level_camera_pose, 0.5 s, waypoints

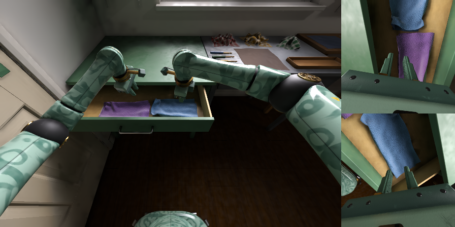R 57 406 420, 5 96 27, 28 -27 92, 31. L -183 407 464, 10 94 32, -24 34 -91, 26. Base. Head 0 52. Camera 1194, 0 79 61, 100 0 0
R514601355505596527528473592031 L454602366510594532476534409026 B500500500 E500500

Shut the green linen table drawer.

R519595352504597524519476595039 L455599346509588547486548413029
